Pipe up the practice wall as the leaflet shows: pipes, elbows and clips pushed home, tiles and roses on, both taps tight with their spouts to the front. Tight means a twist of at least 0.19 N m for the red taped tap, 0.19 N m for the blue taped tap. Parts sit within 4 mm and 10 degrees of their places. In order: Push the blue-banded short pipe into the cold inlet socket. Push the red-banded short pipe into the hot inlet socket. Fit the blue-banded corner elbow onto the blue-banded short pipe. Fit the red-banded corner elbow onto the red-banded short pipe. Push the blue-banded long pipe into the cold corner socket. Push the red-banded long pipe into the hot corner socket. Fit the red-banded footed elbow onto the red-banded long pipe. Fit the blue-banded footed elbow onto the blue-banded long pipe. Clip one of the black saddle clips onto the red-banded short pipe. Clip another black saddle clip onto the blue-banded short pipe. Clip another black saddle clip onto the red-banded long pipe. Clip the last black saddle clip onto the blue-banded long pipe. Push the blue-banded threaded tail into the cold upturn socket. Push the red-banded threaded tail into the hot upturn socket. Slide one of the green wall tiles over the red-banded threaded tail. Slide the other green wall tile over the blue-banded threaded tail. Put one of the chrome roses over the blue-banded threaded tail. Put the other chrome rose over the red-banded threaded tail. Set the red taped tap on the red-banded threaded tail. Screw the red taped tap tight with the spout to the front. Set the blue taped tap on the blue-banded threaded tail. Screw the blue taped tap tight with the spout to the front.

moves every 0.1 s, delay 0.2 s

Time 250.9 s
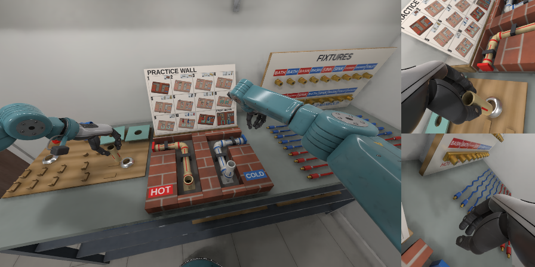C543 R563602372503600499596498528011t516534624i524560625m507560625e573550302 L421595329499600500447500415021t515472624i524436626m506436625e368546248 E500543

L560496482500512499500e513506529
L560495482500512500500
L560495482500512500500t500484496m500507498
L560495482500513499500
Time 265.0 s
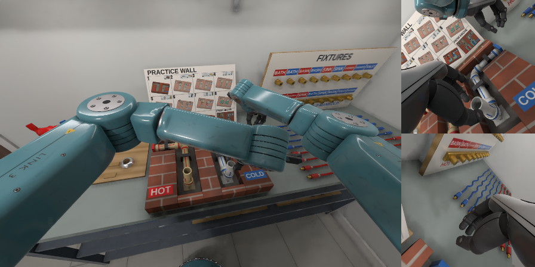C543 R563602372503600499596498528011t516534624i524560625m507560625e573550302 L527592315499600503517503402045t515479624i521398625m504439625e459540301 E500543

Lt500497500m500505500
Lt500497500m500506500
Lt500497500
Lt500496500
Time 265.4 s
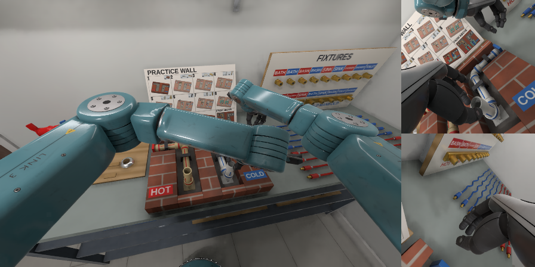C543 R563602372503600499596498528011t516534624i524560625m507560625e573550302 L527592315499600503517503402039t516475625i521398625m504446626e459540301 E500543

hold
Lt499496500
Lt499496500
hold
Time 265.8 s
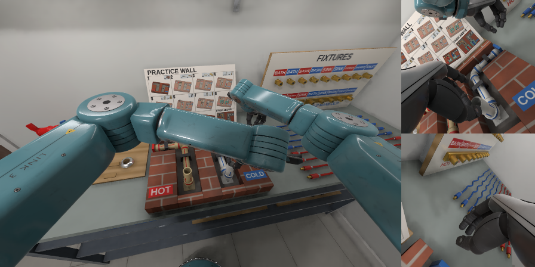C543 R563602372503600499596498528011t516534624i524560625m507560625e573550302 L527592315500600503517503402033t516471625i521398625m504449626e459540301 E500543

Lt500496500
Lt500496500
Lt500496500
Lt500496500
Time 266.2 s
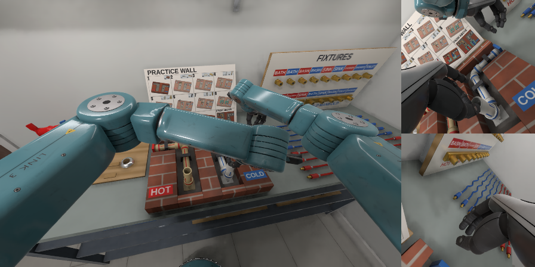C543 R563602372503600499596498528011t516534624i524560625m507560625e573550302 L527592315500600503517503402028t515467625i521398625m504449626e459540301 E500543

Lt500496500
Lt500496500
Lt500496500
Lt500496500
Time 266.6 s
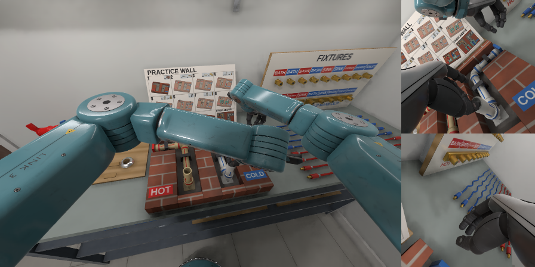C543 R563602372503600499596498528011t516534624i524560625m507560625e573550302 L527592315500600503517503402023t515462625i521398625m504449626e459540301 E500543

Lt500497499i500501500m500501499
Lt501494498i500504501m500503499
Lt500499500i500501500m501500500
Li500498499m500499500
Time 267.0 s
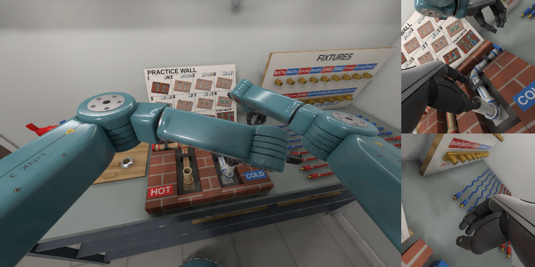C543 R563602372503600499596498528011t516534624i524560625m507560625e573550302 L527592315500600503517503402018t515458624i521401626m504450625e459540301 E500543

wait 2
Lm500501500
hold
Lt500498499i501494499
Lt500494497i500496499m500502499
Lt501491496i500501500m500503498
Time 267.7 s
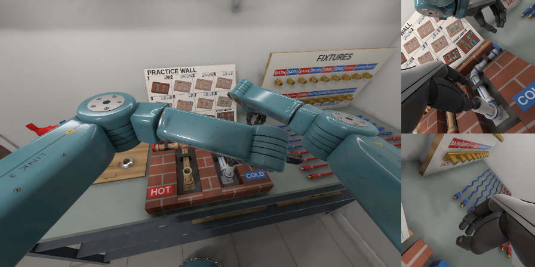C543 R563602372503600499596498528011t516534624i524560625m507560625e573550302 L527592315500600503517503402015t516457625i520405627m504449625e459540301 E500543

Lt500492497
hold
Lm501502499
Lt498508503i500497499m500499501
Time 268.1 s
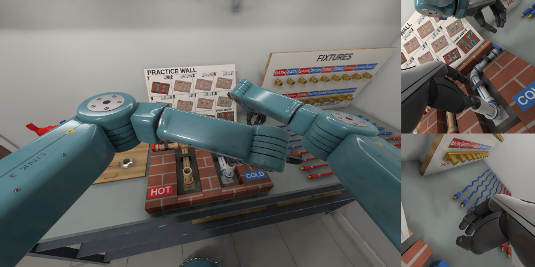C543 R563602372503600499596498528011t516534624i524560625m507560625e573550302 L527592315500600503517503402009t517450622i521403627m504451624e459540301 E500543

Li500500498
Lm500499501
Li500502499
Lt499502501i500505500
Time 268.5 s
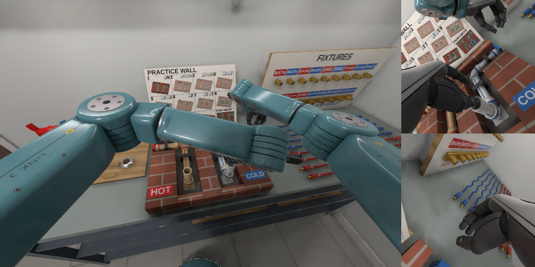C543 R563602372503600499596498528011t516534624i524560625m507560625e573550302 L527592315500600503517503402012t516454623i521404626m504451625e459540301 E500543

Li500506500
Lt499503500i500506500
Lt499503500i500506500
Li500506500
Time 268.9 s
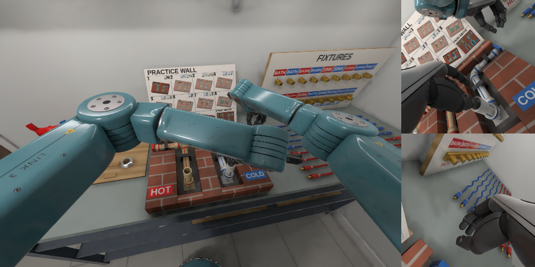C543 R563602372503600499596498528011t516534624i524560625m507560625e573550302 L527592315500600503517503402011t516456624i521410625m504450625e459540301 E500543

Li500506500
Li501506500
Li501505500
Li500505500
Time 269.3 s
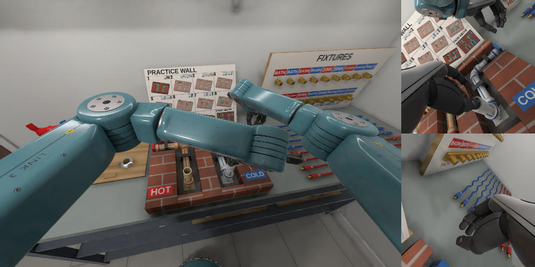C543 R563602372503600499596498528011t516534624i524560625m507560625e573550302 L527592315500600503517503402010t515458624i521417625m504450625e459540301 E500543

Lt500501500i500505500
Li500505500
Li500505500
Li500505500
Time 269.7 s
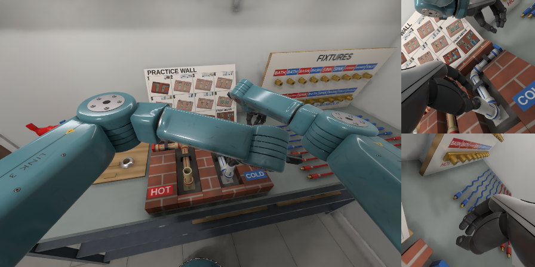C543 R563602372503600499596498528011t516534624i524560625m507560625e573550302 L527592315500600503517503402007t516459624i521423625m504450625e459540301 E500543

Lt500501500i500504500
Li500504500
Lt499502500i500504500
Li500504500
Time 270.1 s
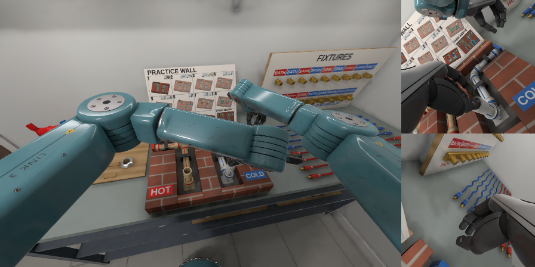C543 R563602372503600499596498528011t516534624i524560625m507560625e573550302 L527592315500600503517503402005t516459624i521429625m504450625e459540301 E500543

Li500504500
Lt500501500i500504500
L499500501t500504500i500507500m500492500
L494497504t500510500i500501500m500485500
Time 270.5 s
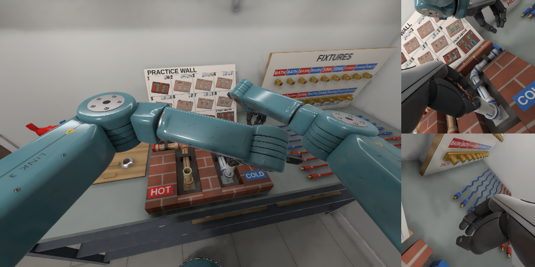C543 R563602372503600499596498528011t516534624i524560625m507560625e573550302 L527592315500600503517503402004t515461624i521434625m504450625e459540301 E500543

L487493508t500515500i500493500
L473492516t500517500i500486500m500486500
L459493524t500518500i500483500m500485500
L449494530t500518500i500483500m500483500e446492504
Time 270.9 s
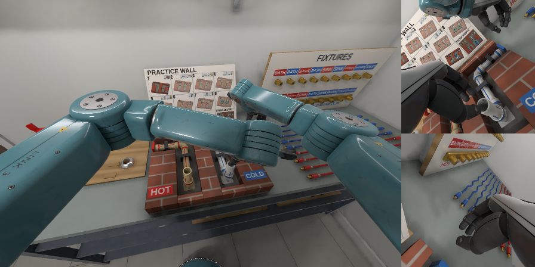C543 R563602372503600499596498528011t516534624i524560625m507560625e573550302 L523590317500600503517503402023t515473624i521433625m504436625e456539302 E500543

L445494532t500518500i500483500m500481500e442492500
L444494532500500500500t500518500i500483500m500479500e442493495
L444493533t500517500i500483500m500479500
L444493533t500517497i500484497m500480498
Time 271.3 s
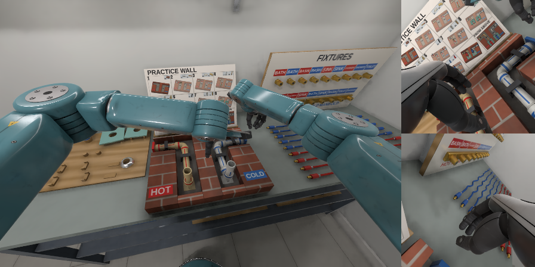C543 R563602372503600499596498528011t516534624i524560625m507560625e573550302 L501587330500600503517503402068t515495624i521411626m504414626e435537303 E500543

L444494533t501516494i500484493m500482494
L444494533t500513494i500488494m500488495
L444494533500500500500e461498482
L444494532t501504498e465497481
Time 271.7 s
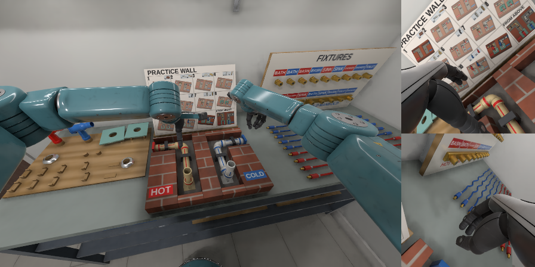C543 R563602372503600499596498528011t516534624i524560625m507560625e573551302 L477585344500600503517503401096t515517621i521390621m504388622e413536298 E500543

L444493533500500500500m500499499e472499483
L444493533e476501484
L444495533500500500500t499500500e482501487
L447503531e487502490
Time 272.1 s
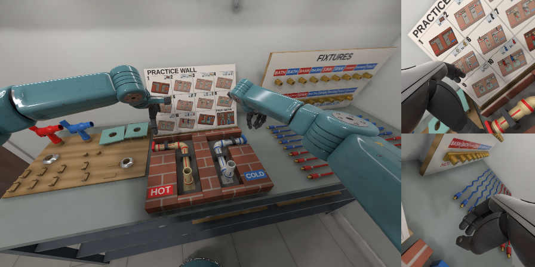C543 R563602372503600499596498528011t516534624i524560625m507560625e573550302 L453581358500600502517502401096t516522618i521385619m504384620e398535290 E500543

L451515528t499499500
L455529526
L458537525
L467535520
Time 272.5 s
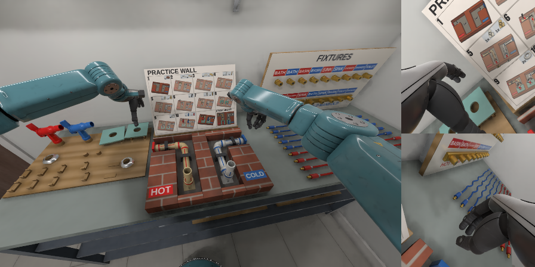C543 R563602372503600499596498528011t516534624i524560625m507560625e573551302 L431585371501600502517502401096t515522618i521385619m504384620e392537286 E500543

L477526514500500500500
L488515507
L495506503
hold
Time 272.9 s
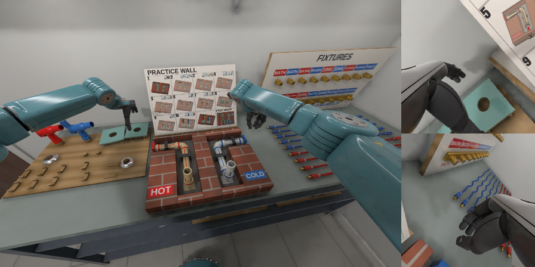C543 R563602372503600499596498528011t516534624i524560625m507560625e573551302 L418598379501600501516501401096t515521618i521385619m504384620e393544286 E500543

hold
hold
hold
L498512506500499500500
L495524512500498501500
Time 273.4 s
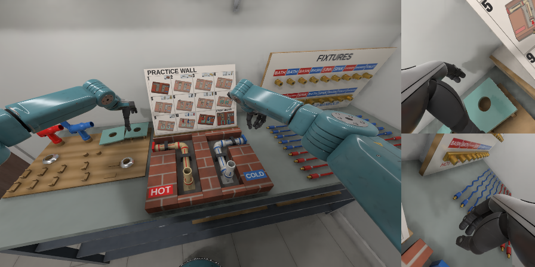C543 R563602372503600499596498528011t516534624i524560625m507560625e573551302 L418599379501600502517502401096t515521618i521385619m504384620e393544287 E500543

L494528514500498501500
L494523512
L497513506501499500500
L499504502
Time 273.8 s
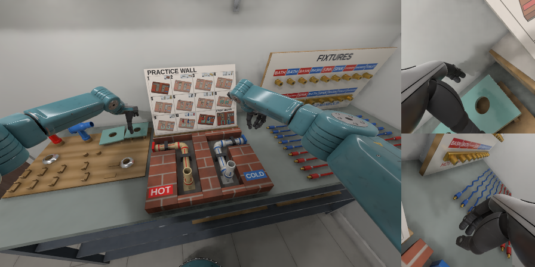C543 R563602372503600499596498528011t516534624i524560625m507560625e573551302 L416608383500600501519501402096t515521618i521385619m504384620e397548289 E500543

hold
hold
L500511500
L499521500500500501500
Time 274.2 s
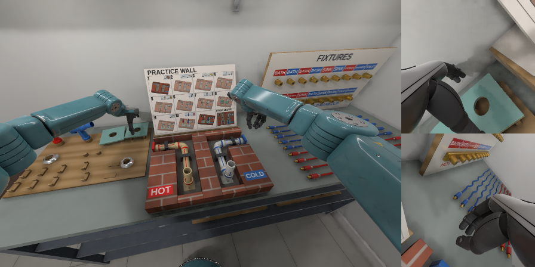C543 R563602372503600499596498528011t516534624i524560625m507560625e573551302 L415610385500600502519502402096t515521618i521385619m504384620e399550290 E500543

L499524500e505508503
L500520501
L500512501
hold
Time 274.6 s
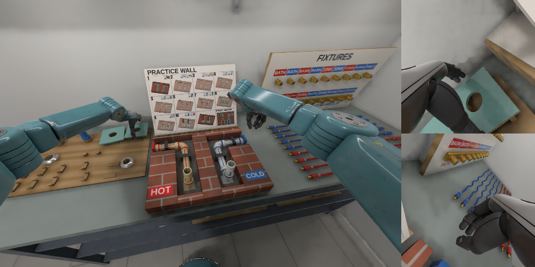C543 R563602372503600499596498528011t516534624i524560625m507560625e573550302 L415617384499600502519502402096t515521618i521385619m504384620e400553291 E500543

hold
Lt500498501i500503502m500502502
Lt500496502i500505503m500505503
Li500506503m500505503
Li500506503m500505503
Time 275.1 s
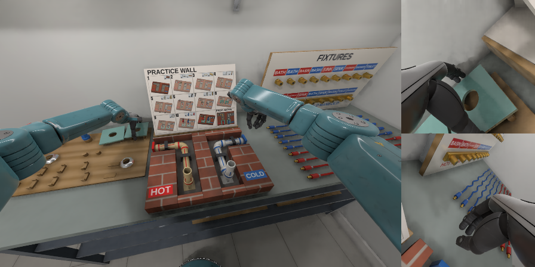C543 R563602372503600499596498528011t516534624i524560625m507560625e573550302 L415619385499600502519502402096t515521618i521385619m504385620e401554291 E500543

Li500505503m500505503
Lt500497502i500499499m500505502
Lt500497502m500505501
Li500499499m500501500
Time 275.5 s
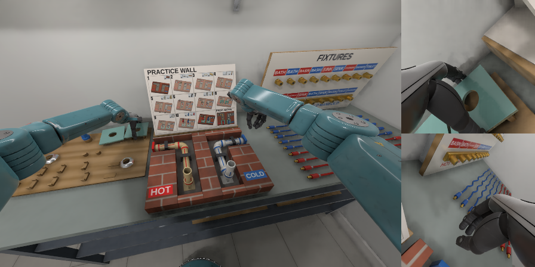C543 R563602372503600499596498528011t516534624i524560625m507560625e573550302 L415619385499600502519503402096t515517620i521391623m504391624e401554291 E500543

Li500506502m500501500
Lt500493502i500508503m500503501
Lt500489502i500509503m500504501
L500501499499500500500
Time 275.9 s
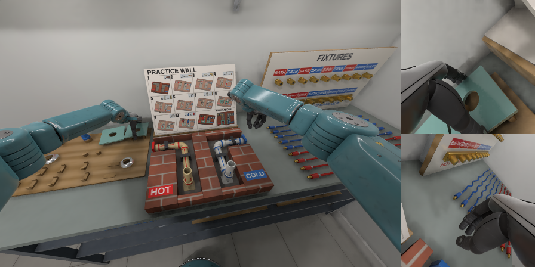C543 R563602372503600499596498528011t516534624i524560625m507560625e573550302 L415619385499600503519503402096t515517621i521392623m504393625e401554291 E500543

hold
Lt500493501i499510503m500505500
Lm500506501
hold
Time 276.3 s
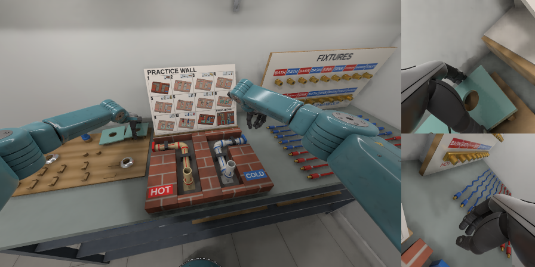C543 R563602372503600499596498528011t516534624i524560625m507560625e573550302 L415619384499600502519502402096t515513622i522392623m504392625e401554291 E500543

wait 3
Lt498494502
hold
hold
L500497500
L500493500t500491502i500508503m500504501
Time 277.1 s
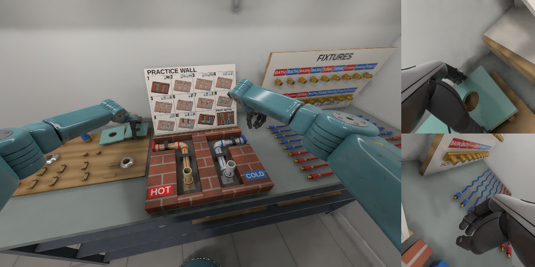C543 R563602372503600499596498528011t516534624i524560625m507560625e573550302 L415619385499600502519502402096t515515621i521393624m504394625e401554291 E500543

L500488500
L500484500
L500480500
L500479500
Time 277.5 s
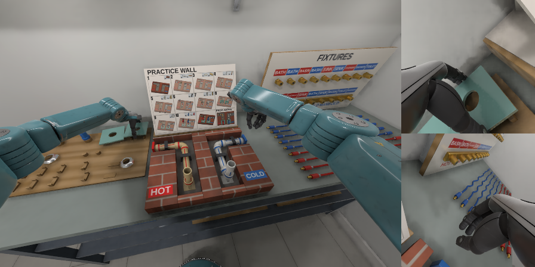C543 R563602372503600499596498528011t516534624i524560625m507560625e573550302 L415617384499600502519502402096t515514622i521392623m504393625e401553291 E500543

L499486500t499495501i500510503m500506500
hold
L500499500
hold
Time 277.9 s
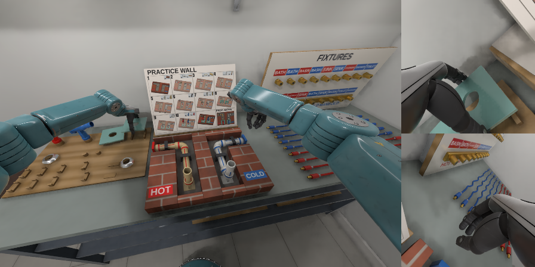C543 R563602372503600499596498528011t516534624i524560625m507560625e573550302 L415609384499600502519502402096t515514622i521392623m504393625e399549291 E500543

hold
hold
L501484499
L502467498
L503455497e493478497
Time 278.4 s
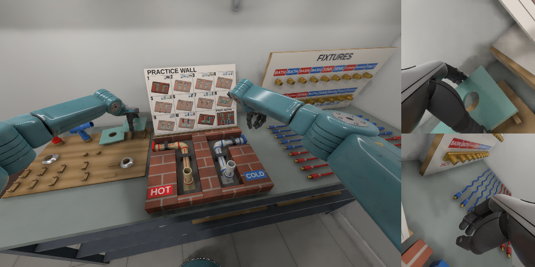C543 R563602372503600499596498528011t516534624i524560625m507560625e573550302 L415609384499600502519502402096t515514622i522393623m504393625e399549290 E500543

L504451496e494476496
L504449496e496476496
L504450496e499477498
L504450496
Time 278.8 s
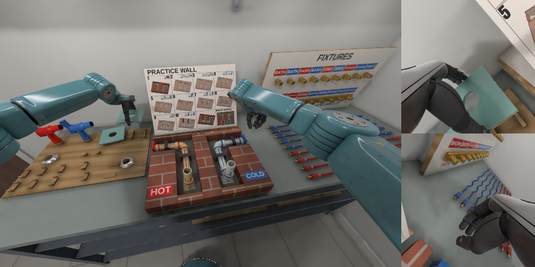C543 R563602372503600499596498528011t516534624i524560625m507560625e573550302 L416592383499600502519502402096t515514622i522393624m504393625e396541289 E500543

L504453496
L506465494
L511479489
L519494480501500500500
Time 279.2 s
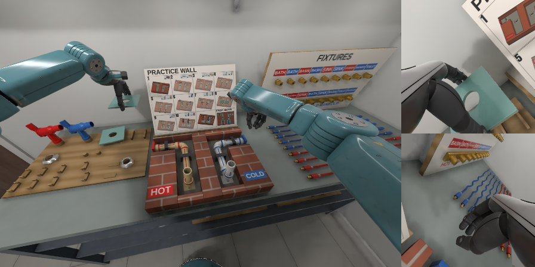C543 R563602372503600499596498528011t516534624i524560625m507560625e573550302 L418572382499600502519502402096t515514622i522393624m504393625e396533289 E500543

L527504472
L532511467e488500490
L534512466500501500500
L535513465
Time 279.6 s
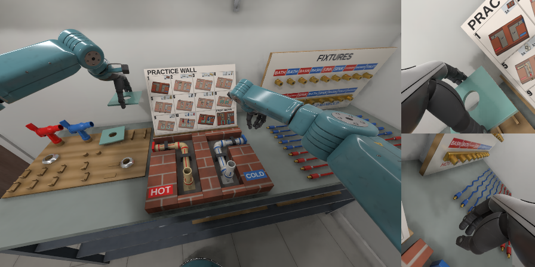C543 R563602372503600499596498528011t516534624i524560625m507560625e573550302 L425567374499600503519503402096t515514622i522393624m504393625e393531286 E500543

L535514465500500499500
L534513465
L534513465
L535513465500501500500e507500506
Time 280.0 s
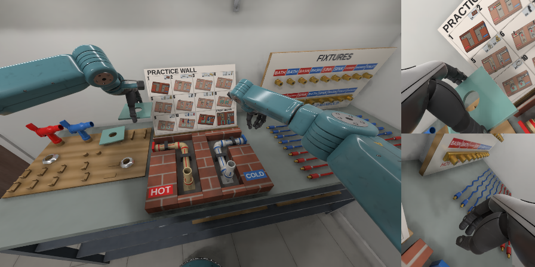C543 R563602372503600499596498528011t516534624i524560625m507560625e573550302 L440573359499600504519504402096t515514622i522393624m504393625e390532284 E500543

L535513465e509500508
L535512465e513501511
L534513465500500500500e517502513
L534513465
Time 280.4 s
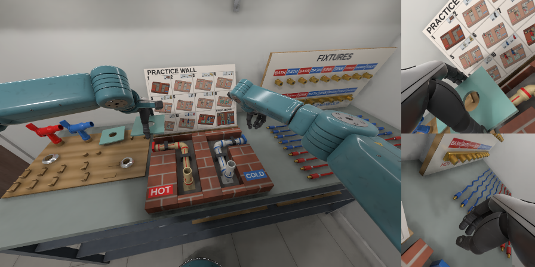C543 R563602372503600499596498528011t516534624i524560625m507560625e573550302 L454578344499600505518505402096t515514622i522393624m504393625e392532286 E500543

L535512465
L535513466500500499500
L534513466
L534513465e538503517
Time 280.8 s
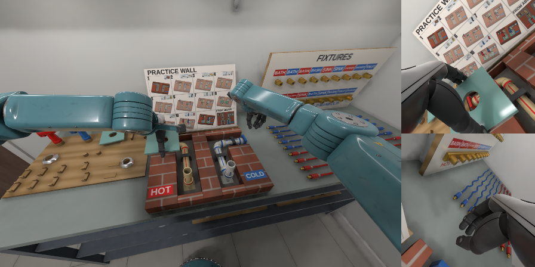C543 R563602372503600499596498528011t516534624i524560625m507560625e573550302 L469584329499600506519506402096t515514622i522393624m504393625e401534292 E500543

L534512466500501500500e542491516
L529510471e542482511
L522507478500500500500e534481507
L512503488m500506501e519488503
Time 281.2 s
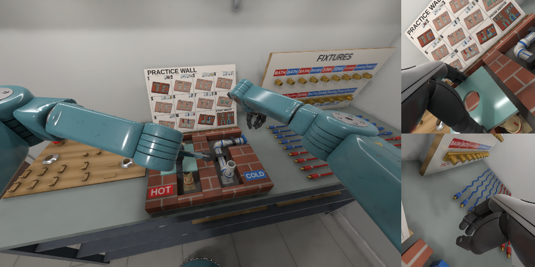C543 R563602372503600499596498528011t516534624i524560625m507560625e573550302 L484590314500600506518506402096t515514622i522393624m504393625e417535300 E500543

Le506496501
L500500500
hold
L500500500
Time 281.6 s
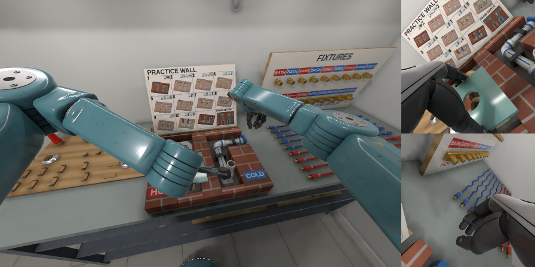C543 R563602372503600499596498528011t516534624i524560625m507560625e573550302 L490591308500600507518507402096t515514622i522393624m504393625e426529301 E500543

L499505500501500499500
L498510500501500497500
L498512500
L499511499
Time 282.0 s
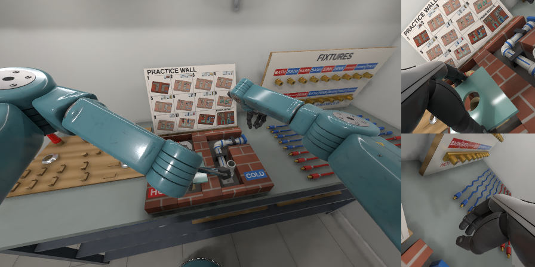C543 R563602372503600499596498528011t516534624i524560625m507560625e573550302 L490592308500600507518507402096t515514622i522393624m504393625e426530301 E500543

L500511499
L501513500e503506501
L500519500e504508501
L500522500
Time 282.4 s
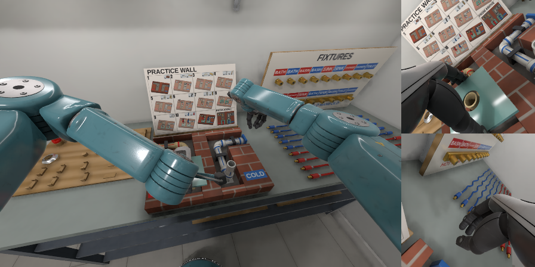C543 R563602372503600499596498528011t516534624i524560625m507560625e573550302 L489597308503600507518507402096t515514622i522393624m504393625e425534302 E500543

L500520500499500500500
L500516501497500499500
L500513501496500499500
L499510501495500499500
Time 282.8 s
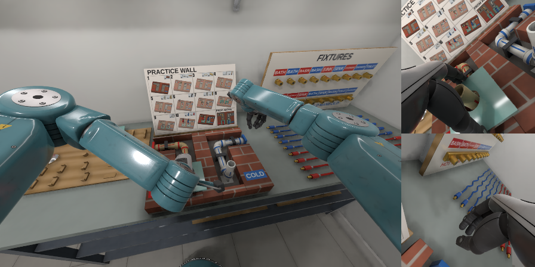C543 R563602372503600499596498528011t516534624i524560625m507560625e573550302 L489606308503600507518506402096t515514622i522393624m504393625e427538302 E500543

L499505501
hold
hold
L500500500t499496501i499506502m500505501
